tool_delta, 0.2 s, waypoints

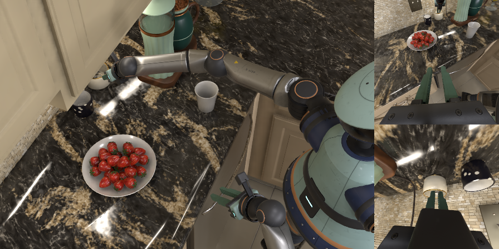R -308 1313 1222, -47 73 50, -78 -6 -63, 7. L 69 1197 672, -48 64 60, 78 0 63, 22. Camera 2330, -1 80 61, 100 2 0

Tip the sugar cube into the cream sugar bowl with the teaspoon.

R499502501497503517493 L500500500
